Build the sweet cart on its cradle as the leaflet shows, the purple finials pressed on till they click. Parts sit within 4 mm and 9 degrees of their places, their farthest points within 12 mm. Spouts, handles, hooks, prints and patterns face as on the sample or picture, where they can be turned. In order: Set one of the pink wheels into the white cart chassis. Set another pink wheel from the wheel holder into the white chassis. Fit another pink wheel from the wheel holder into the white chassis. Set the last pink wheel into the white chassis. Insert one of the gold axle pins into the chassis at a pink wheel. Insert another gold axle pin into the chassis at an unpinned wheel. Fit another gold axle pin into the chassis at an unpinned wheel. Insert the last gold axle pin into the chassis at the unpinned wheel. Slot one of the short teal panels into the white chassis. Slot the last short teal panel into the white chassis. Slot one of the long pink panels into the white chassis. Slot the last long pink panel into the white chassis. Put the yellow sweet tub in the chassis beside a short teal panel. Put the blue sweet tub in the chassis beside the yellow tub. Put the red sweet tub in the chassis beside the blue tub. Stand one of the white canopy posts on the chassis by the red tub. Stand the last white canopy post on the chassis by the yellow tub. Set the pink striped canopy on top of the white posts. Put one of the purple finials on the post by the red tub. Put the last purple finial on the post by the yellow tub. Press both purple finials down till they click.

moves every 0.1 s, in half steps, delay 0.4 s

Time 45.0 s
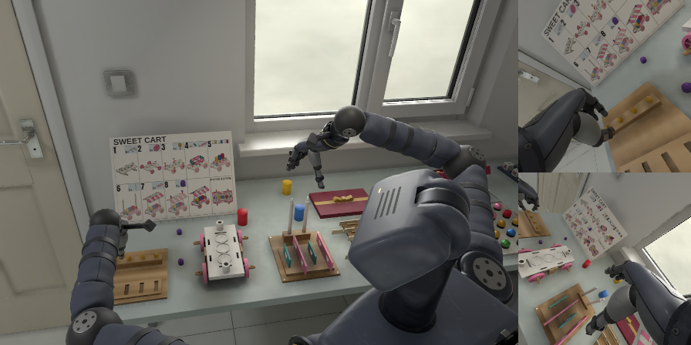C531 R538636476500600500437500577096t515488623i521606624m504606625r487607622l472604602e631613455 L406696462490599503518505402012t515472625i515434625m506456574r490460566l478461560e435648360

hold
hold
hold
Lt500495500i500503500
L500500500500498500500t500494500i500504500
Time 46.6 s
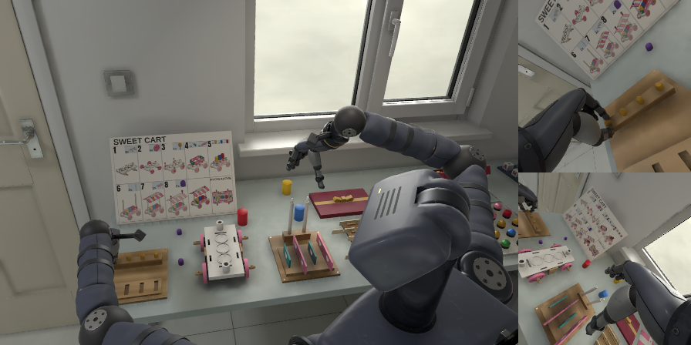C531 R538636476500600500437500577096t515488623i521606624m504606625r487607622l472604602e631613455 L401703463490599503518505402006t515471625i516444626m506457574r490460566l478461560e438652364

L580468529t501487497i502511496e500482504
L592474532m500500497r500500497e503482512
L596476534i502512496m500500497r500500497l501500498e509486519
L598478534m500500497l501500498
L598480534m500500497r500500497l500500498
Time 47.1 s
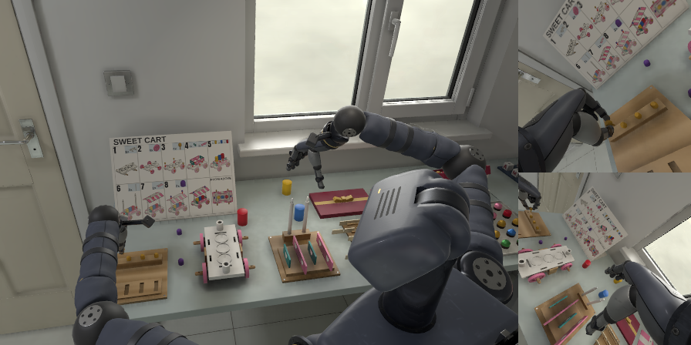C531 R538636476500600500437500577096t515488623i521606624m504606625r487607622l472604602e631613455 L410693466490599504518505402003t515469624i516446625m506456572r490460564l479461558e437648363

L598484534m500500497r500500497l500500498
L598488534
L594492534m500500497r500499497l500499498
L588496532e532496540
L567508524500502500500e524498528
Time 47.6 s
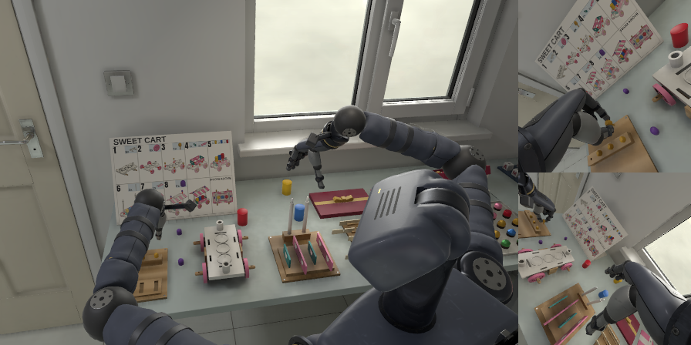C531 R538636476500600500437500577096t515488623i521606624m504606625r487607622l472604602e631613455 L436687475490599504518505402002t515469624i516446626m506456568r490460560l479461555e440645369

L541522515m500499498r499499499l500499499
L518534505
L506534500
L498522500r500498499l500499499
L500508500
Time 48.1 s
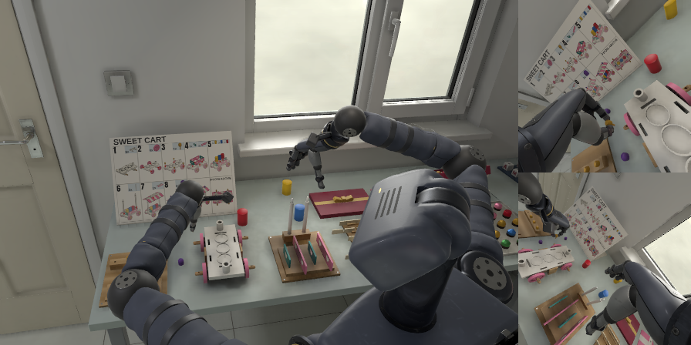C531 R539636476500600500437500577096t515488623i521606624m504606625r487607622l472604602e631613455 L458687483490599503517505402003t515469624i516446626m506456564r490459557l479460552e447644379

hold
hold
L498510500496500496500
L496518500495500492500
L498516500497500492500
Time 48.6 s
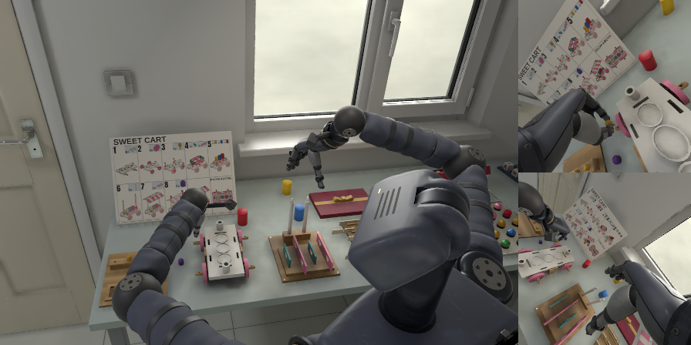C531 R538636476500600500437500577096t515488623i521606624m504606625r487607622l472604602e631613455 L459693484490599503517505402003t515469624i516446626m506455563r490457556l478458551e448647380

L500508500
L500510500
L500512500
L500510500
hold
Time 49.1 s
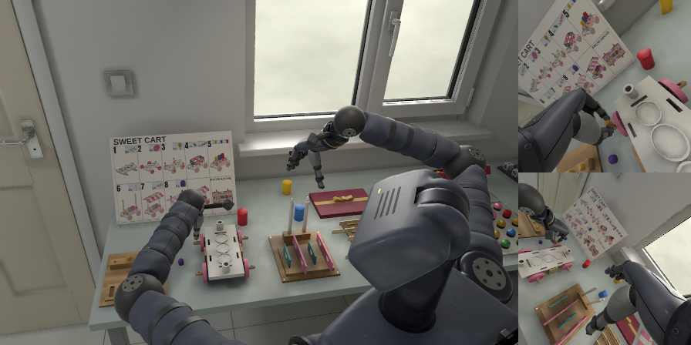C531 R538636476500600500437500577096t515488623i521606624m504606625r487607622l472604602e631613455 L459696484495600501517502402003t515469624i516446626m506455563r490457556l478458551e449648380

hold
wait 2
L500506500
L500514500
L500518500
L500514500
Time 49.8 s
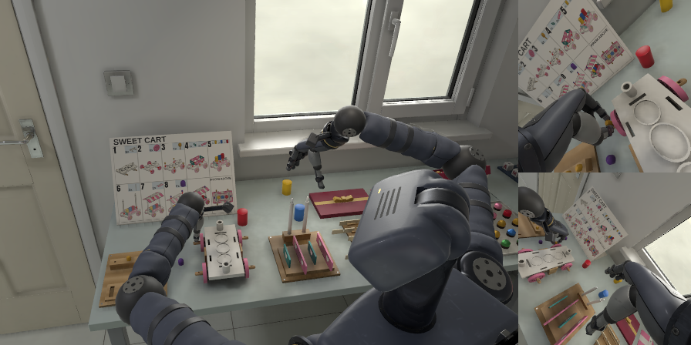C531 R538636476500600500437500577096t515488623i521606624m504606625r487607622l472604602e631614455 L459698484495600501517502401003t515469624i516446626m506455563r490457556l478458551e449650380

hold
hold
hold
L500500500500498500500t500494499i501506498
Lt500499500i500501500
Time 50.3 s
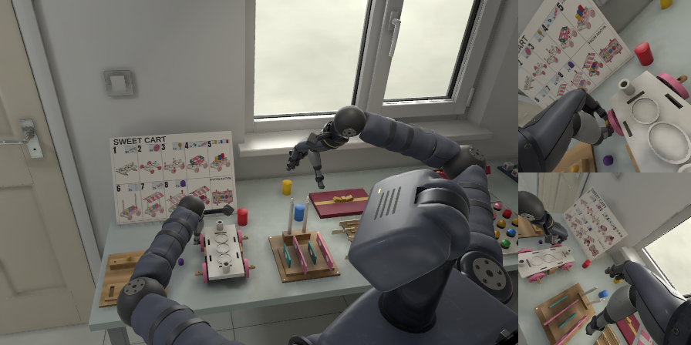C531 R538636476500600500437500577096t515488623i521606624m504606625r487607622l472604602e631614455 L459701484495600501517502401003t515469624i516446626m506455563r490457556l478458551e450651380

Lt500501500i500498500
Lt500502500i500497500
Lt500504500i499496500
L500498500t500507499i499489499m500500502r500501502l500501501
L500482498500502500500t500504500i499491500m500500504r500503503l501502505
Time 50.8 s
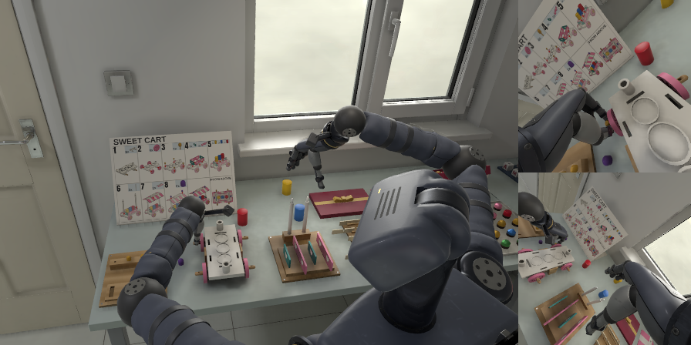C531 R538636476500600500437500577096t515488623i521606624m504606625r487607622l472604602e631613455 L459701484495600501518502402004t515469625i516445626m506455563r490457556l478458551e450651380

L498464498t500499500m500501504r500502506l500501503
L482460493500500502500m500501507r500501504l501502506
L461466484m500500504e479476483
L434480474m500499504r500500502
L414490465502500502500m500500502r500500502l500500502
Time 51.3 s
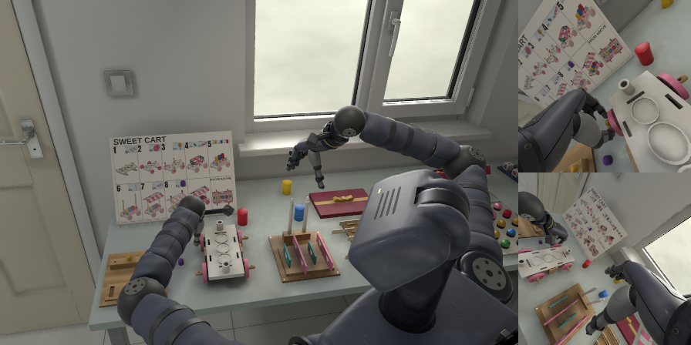C531 R538636476500600500437500577096t515488623i521606624m504606625r487607622l472604602e631614455 L459700484495600501517502402015t515476624i515436625m507455565r490458557l478459552e450651380

L404500460m500500502r500500502
L402504460502500502500m500500502r500500502
L404506462502498502500r500500502
L404510462m500500502r500500502
L408514462502500502500e480498469
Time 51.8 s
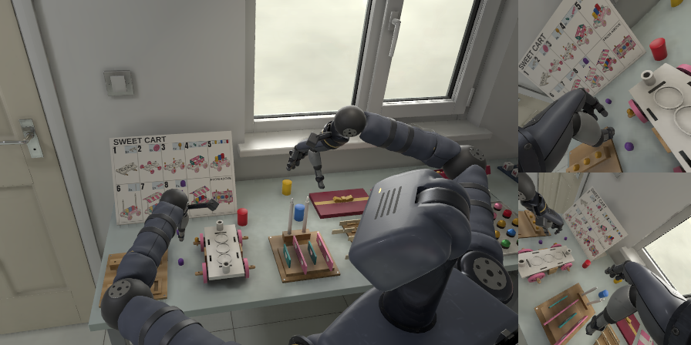C531 R538636476500600500437500577096t515488623i521606624m504606625r487607622l472604602e631613455 L446692478494600501517502402013t515473625i515434626m507456571r490460563l479461558e444647374

L416522467e488504475
L439528476e495510486
L465534486500498502500
L484534493
L496530498
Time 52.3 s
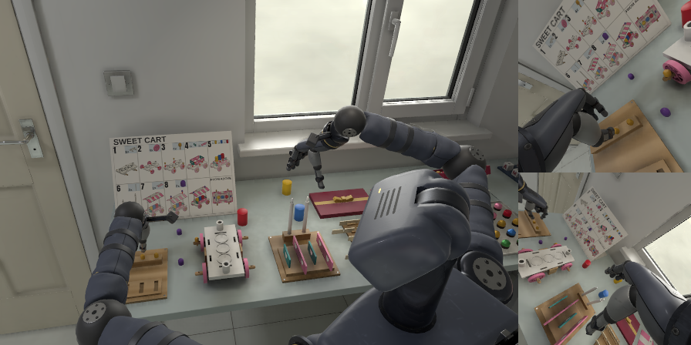C531 R538636476500600500437500577096t515488623i521606624m504606625r487607622l472604602e631614455 L420695468492600503518504402013t515473625i515434626m507456574r490460565l478461559e437648363

L502518500
L502506500
hold
hold
Lt500494500i500506500
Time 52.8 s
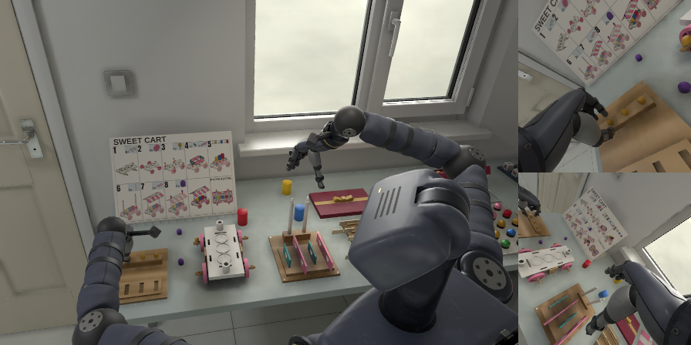C531 R538636476500600500437500577096t515488623i521606624m504606625r487607622l472604602e631613455 L411703464491600503519505402013t515473625i515434626m507456574r490460566l478461559e437651361

hold
Lt500494500i501507500
Lt500500499i501507500
Li501507500
L500498500i501507500
L500484500t500497500i500504499
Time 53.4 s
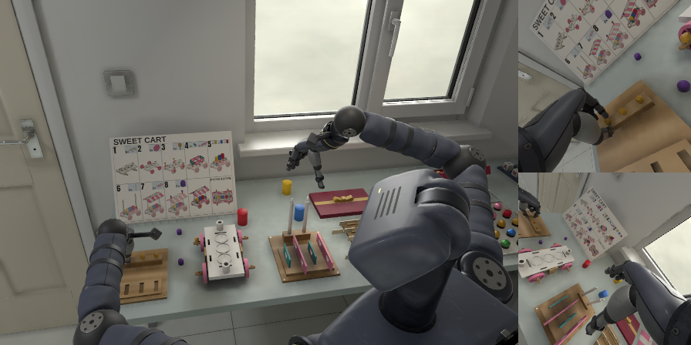C531 R538636476500600500437500577096t515488623i521606624m504606625r487607622l472604602e631613455 L411704464491600503519505402007t515469625i515439626m507456574r490460566l478461559e437652361

L502466498t501492499i501507497m500500499r500500499l501500499
L516456495t501488497i502511495m500500497r500500497l501500497
L537456490t501488497i502511496
L565460484500502500500i501507497m500500497r500500497
L569472482t499500502i499498502m499501502r500500503l500500503
